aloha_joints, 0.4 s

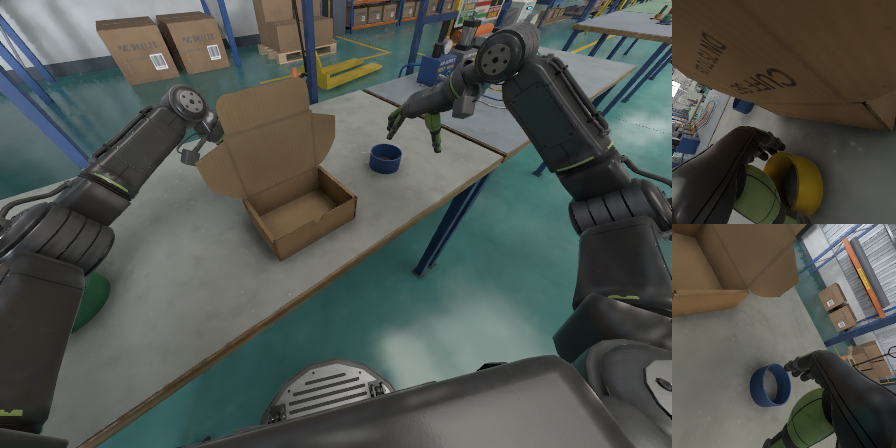R joints 74 55 -45 94 77 -82 -18, 553 -300 125, 19 -17 -97, 70 71 1, 96, tips 15 -12 123, 21 106 124, 4 106 125, -13 107 122, -28 104 102. L joints 81 20 -65 57 100 -77 -73, 613 66 32, 25 -4 -97, 17 99 0, 88, tips 15 3 125, 21 -99 126, 4 -101 126, -12 -100 122, -28 -100 105. Torso joints 227. Base. Head -12 50. Camera 99 -17 412, 63 -13 -76, -20 -98 0
[1.411, 0.355, -1.130, 0.988, 1.744, -1.339, -1.268, 0.91, 0.015, 0.003, 0.125, 0.021, -0.099, 0.126, 0.004, -0.101, 0.126, -0.012, -0.100, 0.122, -0.028, -0.100, 0.105, 1.290, 0.955, -0.783, 1.639, 1.352, -1.435, -0.317, 1.00, 0.015, -0.012, 0.123, 0.021, 0.106, 0.124, 0.004, 0.106, 0.125, -0.013, 0.107, 0.122, -0.028, 0.104, 0.102, 0.227, 0.000, 0.000, 0.000, -0.204, 0.868]

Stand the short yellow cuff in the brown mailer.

[1.409, 0.355, -1.129, 0.986, 1.743, -1.338, -1.271, 0.91, 0.015, 0.003, 0.125, 0.021, -0.098, 0.126, 0.004, -0.097, 0.125, -0.012, -0.097, 0.122, -0.028, -0.096, 0.106, 1.289, 0.955, -0.782, 1.640, 1.352, -1.435, -0.317, 1.00, 0.015, -0.012, 0.123, 0.021, 0.106, 0.124, 0.004, 0.106, 0.125, -0.013, 0.107, 0.122, -0.028, 0.104, 0.102, 0.227, 0.000, 0.000, 0.000, -0.204, 0.868]
